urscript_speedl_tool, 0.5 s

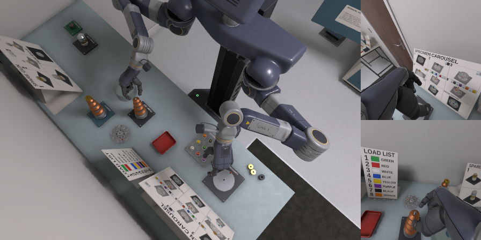R -207 1085 501, 19 91 -38, -90 1 -43, 20, tips 16 23 124, 16 71 126, 7 45 62, -10 43 56, -22 42 51. L 101 975 169, -34 94 -8, -21 0 98, 32, tips 16 -14 124, 15 -79 125, 6 -43 74, -10 -40 66, -21 -39 59. Base. Camera 1300, 0 94 33, 100 0 0

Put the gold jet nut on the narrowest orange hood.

speedl(in_tool([0.053, -0.002, -0.073, 0.00, 0.00, 0.00]), a=5) # right
rq_move(175) # right
set_thumb([-0.001, -0.006, 0.000]) # right
set_index([-0.002, 0.006, 0.000]) # right
set_middle([0.000, -0.001, 0.016]) # right
set_ring([0.000, -0.002, 0.013]) # right
set_little([0.002, -0.003, 0.009]) # right
speedl(in_tool([0.000, -0.001, 0.001, 0.00, 0.00, 0.00]), a=5) # left
rq_move(169) # left
set_thumb([0.000, 0.000, 0.000]) # left
set_index([0.000, 0.000, 0.000]) # left
set_middle([0.000, 0.000, 0.000]) # left
set_ring([0.000, 0.000, 0.000]) # left
set_little([0.000, 0.000, 0.000]) # left
set_base([0.000, 0.000, 0.000])
